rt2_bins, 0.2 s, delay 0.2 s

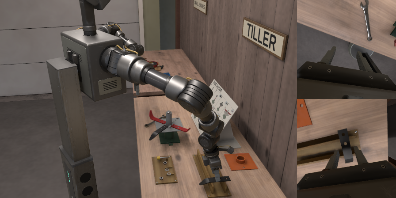R 348 -583 906, 18 -10 -98, -49 -87 0, 46. L 440 260 1021, 0 0 -100, -35 -93 0, 64. Base. Camera -485 -1333 1808, 49 77 -42, 83 -55 -4

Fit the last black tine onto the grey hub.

0 128 128 127 128 128 128 147 128 128 128 128 128 128 106 128 128 128
